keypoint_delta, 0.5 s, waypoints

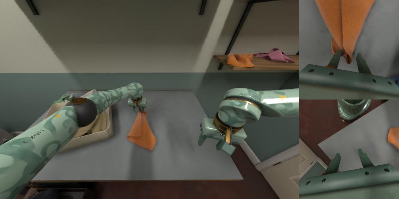R 233 384 185, 1 100 0, -96 1 28, 55. L -74 519 494, 3 99 17, -99 1 16, 46. Base. Head 0 40. Camera 556, 0 64 77, 100 0 0

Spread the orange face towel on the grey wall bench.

R500500500 L499445497503499503502500496 B500500500
